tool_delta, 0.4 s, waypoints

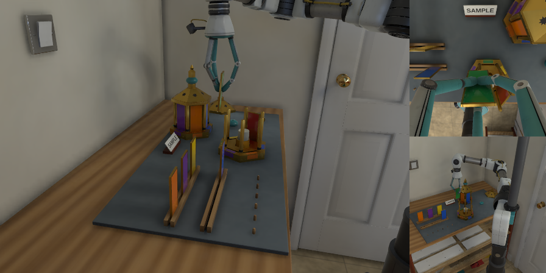R 49 212 895, 5 100 -3, 66 -1 75, 2, tips 0 -7 199, 5 1 199, -9 5 200. Base. Camera 441, 1 38 92, 100 -2 0

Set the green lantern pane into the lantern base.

R514534587498499500498t500506498i492498497m511492495
